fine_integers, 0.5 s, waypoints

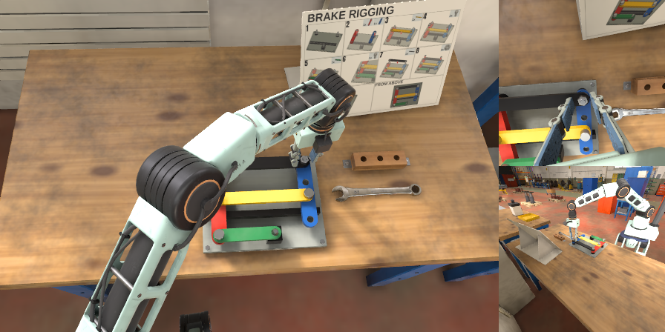R 442 -496 928, 0 -1 -100, 3 -100 1, 39. Base. Camera 76 -222 1812, 38 -14 -91, -23 -97 5
44248,-49558,92823,31330,448,30,3855,0,0,0

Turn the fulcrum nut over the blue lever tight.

44219,-49631,95031,31348,419,132,3815,1,-7,-2
